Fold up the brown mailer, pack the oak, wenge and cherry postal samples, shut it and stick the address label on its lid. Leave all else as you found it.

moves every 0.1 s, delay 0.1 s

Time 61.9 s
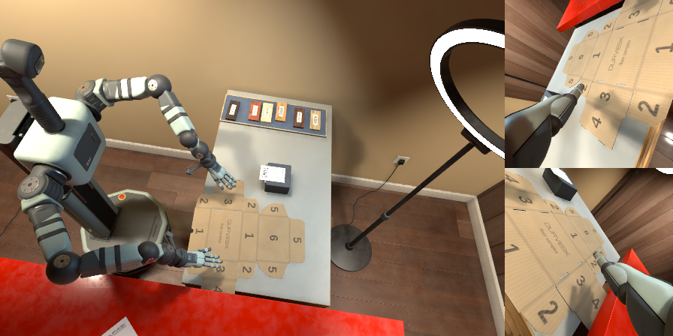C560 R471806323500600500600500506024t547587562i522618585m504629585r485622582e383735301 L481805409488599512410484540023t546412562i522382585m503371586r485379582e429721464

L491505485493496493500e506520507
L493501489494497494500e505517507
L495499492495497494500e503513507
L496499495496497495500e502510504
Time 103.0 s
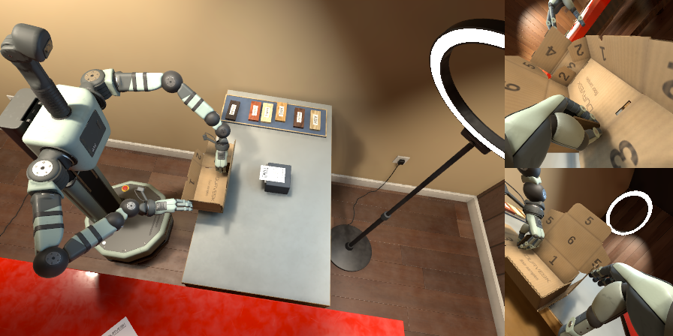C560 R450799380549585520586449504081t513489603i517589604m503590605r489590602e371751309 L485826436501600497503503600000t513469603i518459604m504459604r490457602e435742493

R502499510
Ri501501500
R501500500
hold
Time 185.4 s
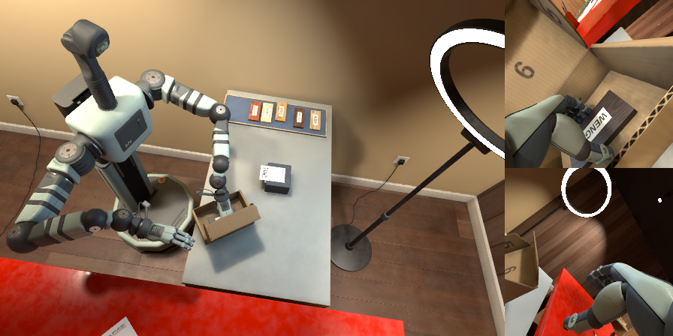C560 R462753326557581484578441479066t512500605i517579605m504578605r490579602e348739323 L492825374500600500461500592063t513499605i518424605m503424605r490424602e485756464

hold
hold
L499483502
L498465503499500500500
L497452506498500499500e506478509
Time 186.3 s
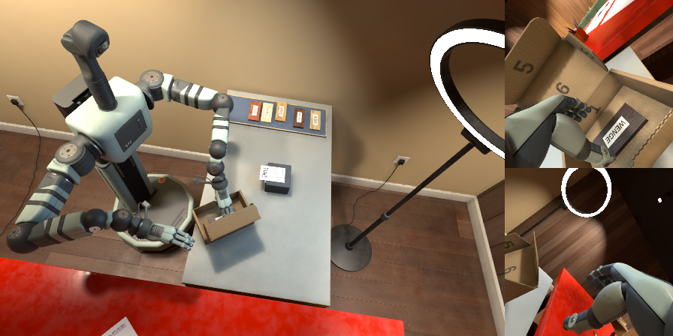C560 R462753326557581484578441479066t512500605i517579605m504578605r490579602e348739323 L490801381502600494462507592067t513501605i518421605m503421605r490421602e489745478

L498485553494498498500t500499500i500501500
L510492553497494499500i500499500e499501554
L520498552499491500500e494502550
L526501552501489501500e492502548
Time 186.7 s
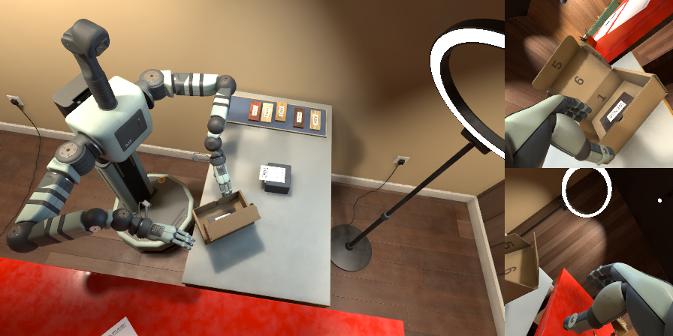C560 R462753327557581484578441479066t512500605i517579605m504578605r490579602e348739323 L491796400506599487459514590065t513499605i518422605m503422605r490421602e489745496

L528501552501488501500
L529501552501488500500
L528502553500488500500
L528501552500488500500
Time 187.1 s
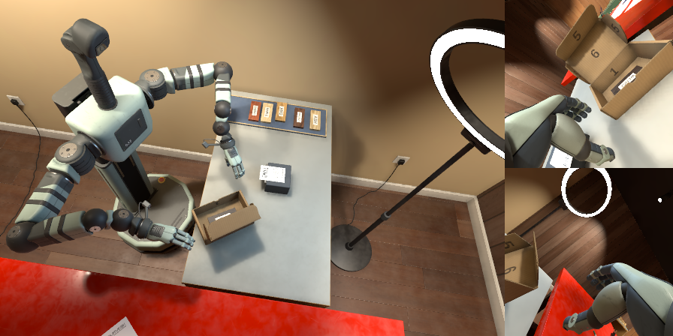C560 R462753327557581484578441479066t512500605i517579605m504578605r490579602e348738323 L504796424507599489443513581065t513500605i518421605m503422605r490421602e482744521

L528501552500489500500
L529501552500489500500e478502533
L528501552501488501500
L528501552501488501500
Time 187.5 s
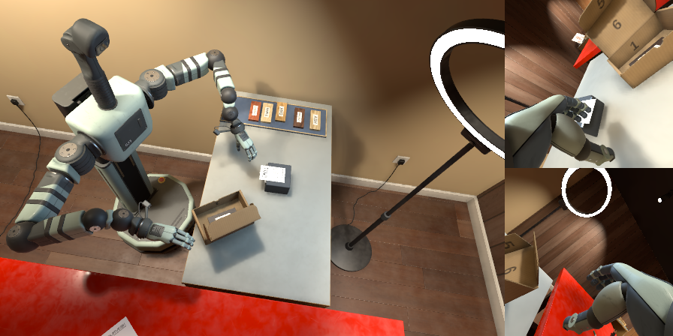C560 R462753327557581484578441479066t512500605i517579605m504578605r490579602e348739323 L515797444509599490432513572065t513500605i518421605m503422605r490421602e475744532

L528500552500488500500
L528501552500488500500
L529501552501488500500
L528501552501489500500
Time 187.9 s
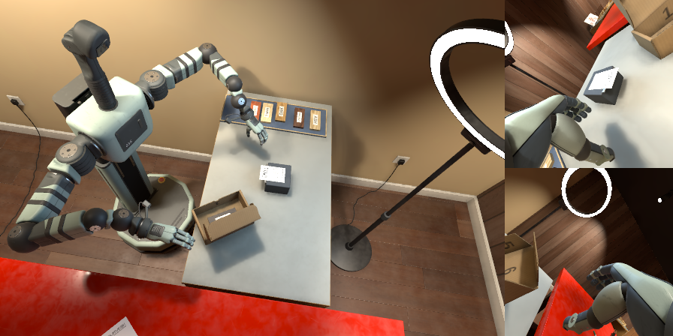C560 R462753327557581484578441479066t512500605i517579605m504578605r490579602e348739323 L528797466509599492420512558065t513500605i518421605m503422605r490421602e466744542

L528501552500488500500
L528500551500488500500
L528500551501488500500
L528501552501488500500
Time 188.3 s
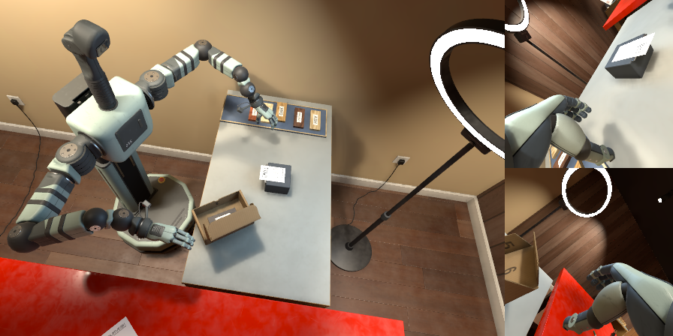C560 R462753327557581484578441479066t512500605i517579605m504578605r490579602e348739323 L542798491510599494410511542065t513500605i518421605m503422605r490421602e461744546

L528501552500489500500
L528500551500489500500
L529500552501488500500
L528500551501488500500
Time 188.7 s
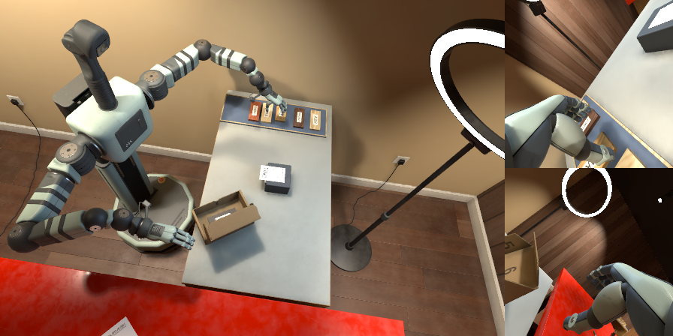C560 R462753327557581484578441479066t512500605i517579605m504578605r490579602e348739323 L553799510510599496405511528065t513500605i518421605m503422605r490421602e462744546

L526500547501489500500
L516500531501493499500
L505499512500497499500
hold
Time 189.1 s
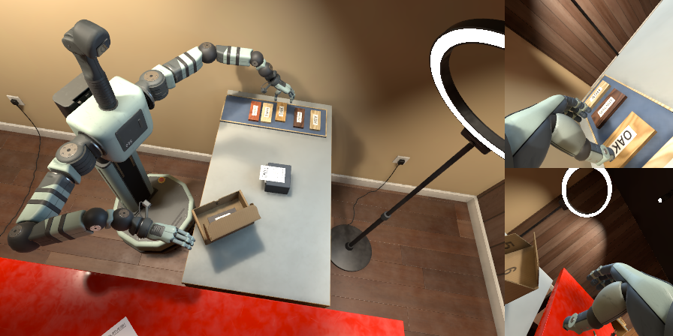C560 R462753327557581484578441479066t512500605i517579605m504578605r490579602e348739323 L564800529510599498402510514065t513500605i518421605m503422605r490421602e467743542

hold
hold
hold
L499499499
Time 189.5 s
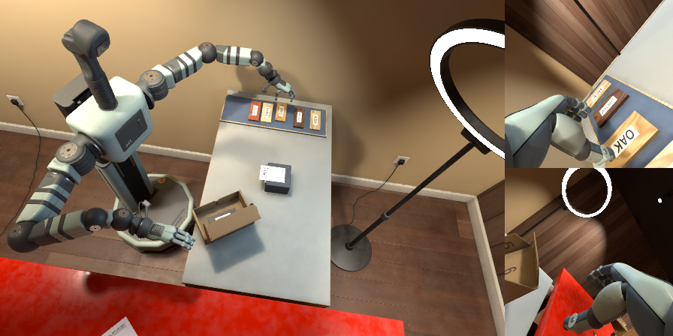C560 R462753327557581484578441479066t512500605i517579605m504578605r490579602e348739323 L563799529510599498401511514065t513500605i518421605m503422605r490421602e467743542

L498499498
hold
hold
hold
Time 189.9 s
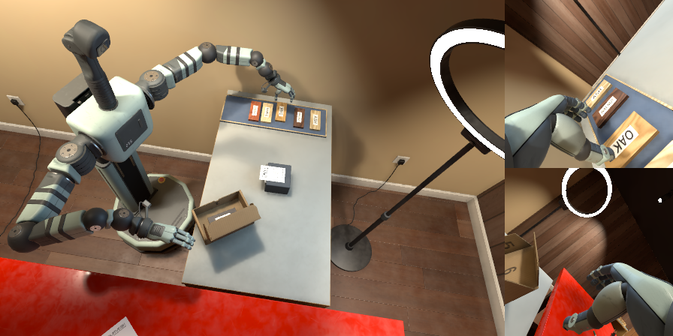C560 R462753327557581484578441479066t512500605i517579605m504578605r490579602e348739323 L563799528510599498401510514065t513500605i518421605m503422605r490421602e466744542

L502520501501500505500
L504541502502500509500
L505550501502500508500
L503545501501500504500
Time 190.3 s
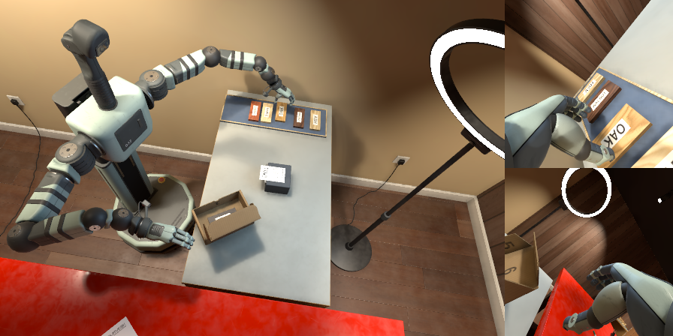C560 R462753327557581484578441479066t512500605i517579605m504578605r490579602e348739323 L565813529501600500401501514065t513500605i518421605m503422605r490421602e473746534

L500533501
L497520501t500499500i500502500m500502500r500502500
L497508501t500495500i500506500m500505500r500506500
L497502500t500492500i500509500m500508500r500509500
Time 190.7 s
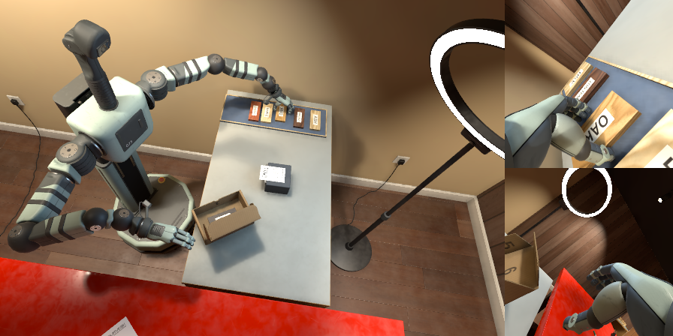C560 R462753327557581484578441479066t512500605i517579605m504578605r490579602e348739323 L565824529500600500401500514062t513498605i518424605m503424605r490423602e475750532

Lt499490500i500510500m500510500r500510500
Lt500496500i500505500m500505500r500505500
Lt500498500i500501500m500500499r499500500
Lt500490500i500504500m500501500r500501500
Lt500483499i500507500m500503500
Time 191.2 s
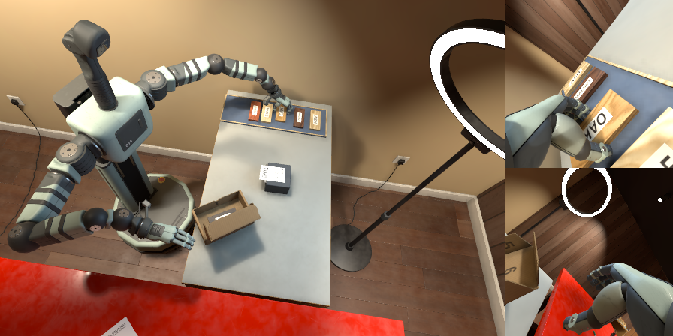C560 R462753327557581484578441479066t512500605i517579605m504578605r490579602e348739323 L565824529500600500401500514053t513495605i518430605m503430605r489430602e475750532

Lt501481498i500509499m500505499
Li500511499m500506499r500502500
Lr500503500
L498490500
L498475500t500482498
L498460499
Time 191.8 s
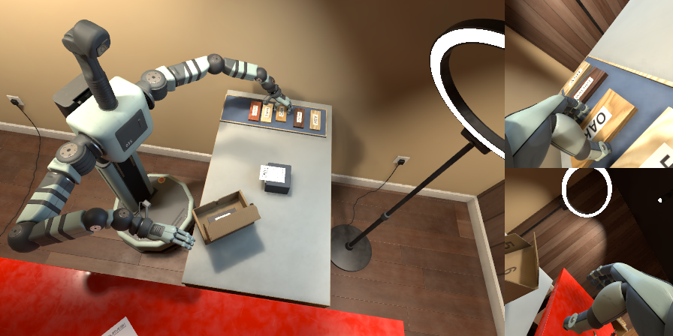C560 R462753327557581484578441479066t512500605i517579605m504578605r490579602e348739323 L564821529500600500401500514050t514493605i518430605m503430605r489430602e474748533

L497451496
L491454487500502500500
L483468473500506500500
L475483459499510499500
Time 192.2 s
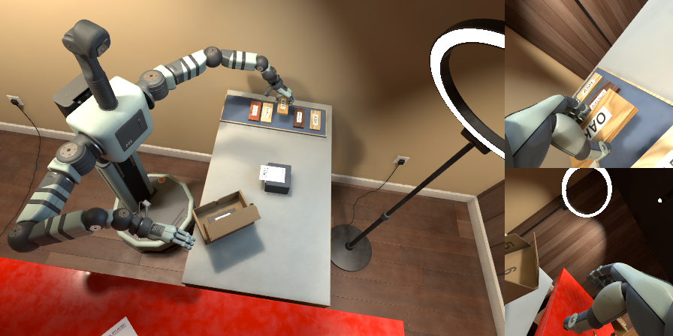C560 R462753327557581484578441479066t512500605i517579605m504578605r490579602e348739323 L563805527500600500401500515050t513493605i518430605m503430605r489430602e472743536

L470493451499511499500
L468497447498512499500
L467498444498513499500
L467499444499513499500
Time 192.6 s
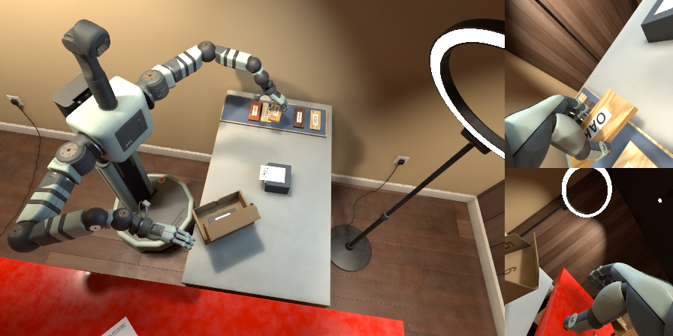C560 R462753327557581484578441479066t512500605i517579605m504578605r490579602e348739323 L550801505502600498405502532050t513493605i518430605m503430605r489430602e465742543

L467498446499512499500
L467498446498512499500
L468498446498512499500e507502495
L468499446499512499500e511502491
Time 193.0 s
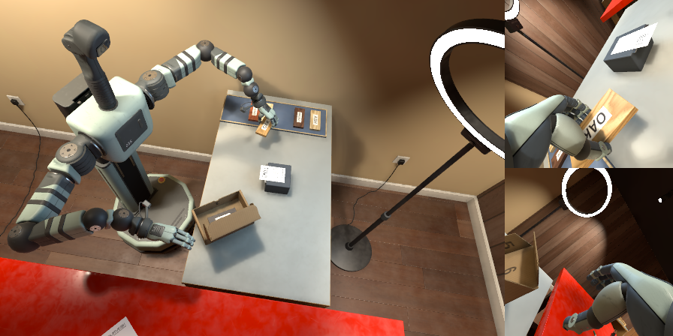C560 R462753327557581484578441479066t512500605i517579605m504578605r490579602e348739323 L537800482504600496413505548050t513493605i518430605m503430605r489430602e465743543

L467499446499513499500t499482498e513500488
L468498447499513499500e515499485
L468498447499512499500
L468499447499512499500
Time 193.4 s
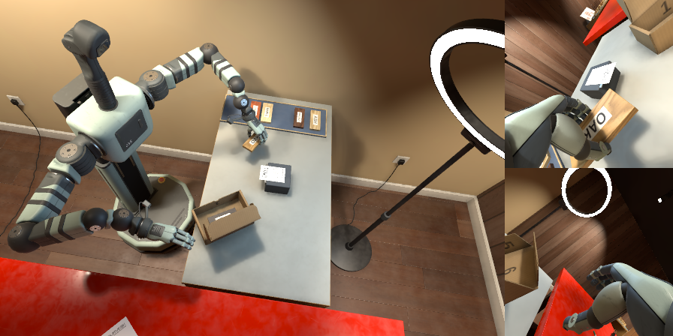C560 R462753327557581484578441479066t512500605i517579605m504578605r490579602e348739323 L523800459504600495423507564050t513493605i518430605m503430605r489430602e472743536

L468498446498512499500
L468498446498512499500
L468498447499513499500e523500464
L468498447499513498500e522502461
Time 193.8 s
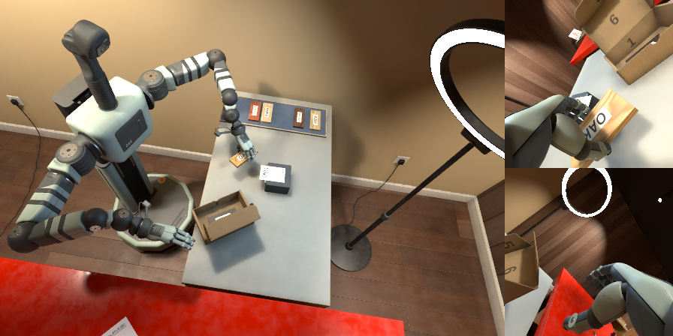C560 R462753327557581484578441479066t512500605i517579605m504578605r490579602e348739323 L512800439505600492434509574050t513493605i518430605m503430605r489430602e478742527

L468499447498512499500
L468498447498512499500
L468499448499512498500
L468498447499512498500e512502449
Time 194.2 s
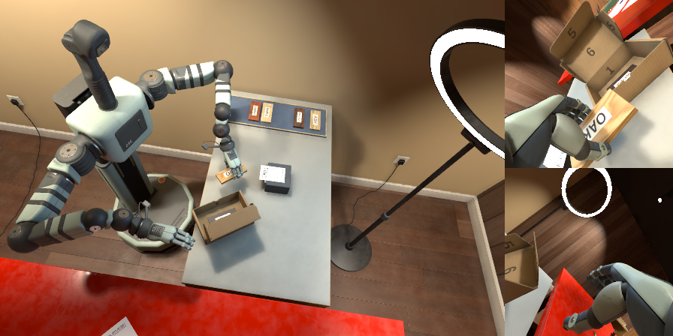C560 R462753327557581484578441479066t512500605i517579605m504578605r490579602e348739323 L497799413505599489451512586050t513493605i518430605m503430605r489430602e488741505

L468498447499512499500
L475498460499510499500
L487499481
hold
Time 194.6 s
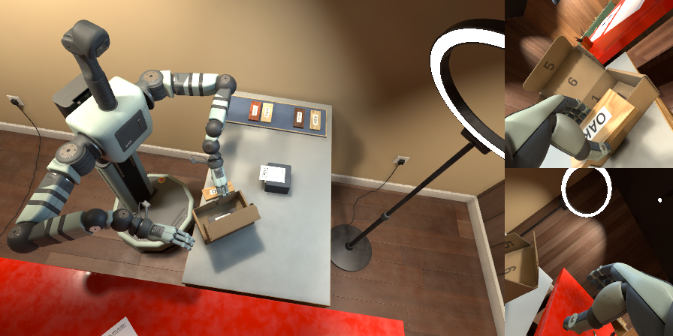C560 R462753326557581484578441479066t512500605i517579605m504578605r490579602e348739323 L486799394505599488464513592050t513493605i518430605m503430605r489430602e490741490

hold
hold
hold
hold
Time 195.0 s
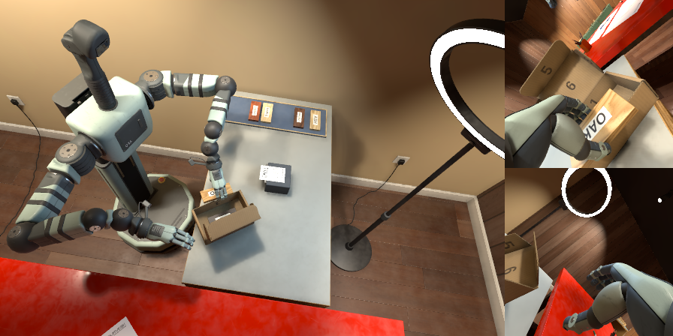C560 R462753327557581484578441479066t512500605i517579605m504578605r490579602e348739323 L485799393505599487465514593050t513493605i518430605m503430605r489430602e490741489

L500499502
hold
hold
hold
